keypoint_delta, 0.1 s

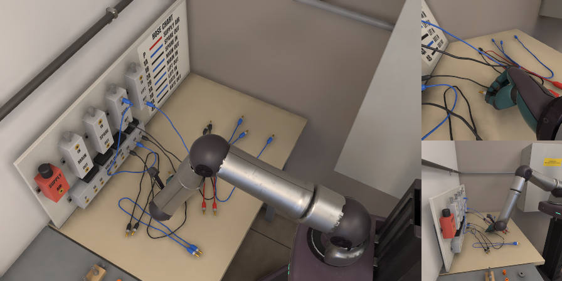R -129 1265 776, -36 72 59, 85 0 52, 2, tips 15 33 124, 16 56 126, 6 44 66, -10 40 59, -21 40 53. Base. Camera 1280, 0 80 59, 100 0 0

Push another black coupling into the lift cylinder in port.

R506487493494481518486481513t501518494i503482493m500500498r500501499l500501499 B500500500
